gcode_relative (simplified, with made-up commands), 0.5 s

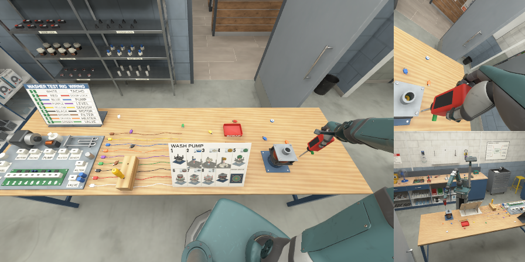R 592 -50 348, 2 -13 -99, 100 6 1, 39, tips 12 19 127, 24 70 125, 3 77 126. Base. Head 35 56. Camera -2 214 915, 46 32 -83, 57 -82 0

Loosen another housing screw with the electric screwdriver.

G91 G1 X-3.0 Y1.2 Z-22.3 A0.0 B0.0 C0.0 S23.9
